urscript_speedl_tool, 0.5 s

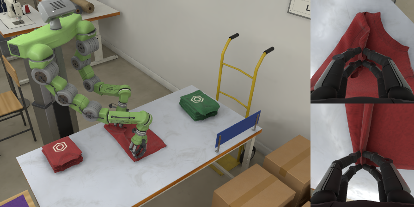R -121 1294 1334, -21 97 -15, 82 26 51, 0, tips 18 -8 147, 18 8 146, -18 7 146, -18 -7 147. L -254 1288 1614, -21 97 -14, 22 19 96, 0, tips 18 7 147, 18 -8 148, -18 -7 147, -18 8 146. Base. Camera 1322, 0 57 82, 100 1 0

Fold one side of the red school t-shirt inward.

speedl(in_tool([0.001, 0.012, -0.001, 0.08, 0.00, 0.00]), a=5) # right
rq_move(207) # right
set_thumb([0.000, -0.093, 0.043]) # right
set_index([0.000, 0.113, 0.066]) # right
set_middle([0.000, 0.112, 0.064]) # right
set_ring([0.000, -0.115, 0.070]) # right
speedl(in_tool([-0.005, 0.013, 0.005, 0.07, 0.04, -0.01]), a=5) # left
rq_move(200) # left
set_thumb([0.001, 0.099, 0.043]) # left
set_index([0.000, -0.122, 0.069]) # left
set_middle([0.000, -0.119, 0.067]) # left
set_ring([0.000, 0.115, 0.064]) # left
set_base([0.000, 0.000, 0.000])
